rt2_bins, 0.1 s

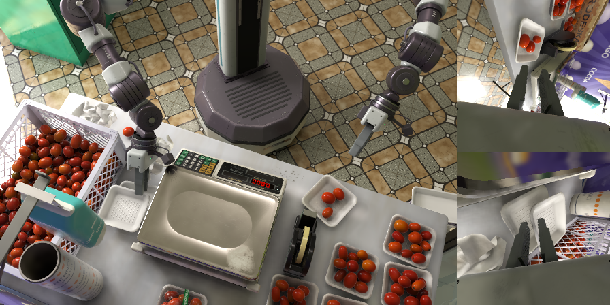R 518 -610 41, 57 -41 -71, 55 -46 70, 17. L 684 -57 115, 37 -69 -62, 23 -58 78, 22. Camera 994 -534 1156, -40 16 -90, 41 91 -2

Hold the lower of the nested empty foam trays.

0 125 131 131 131 129 131 208 128 128 128 128 128 128 201
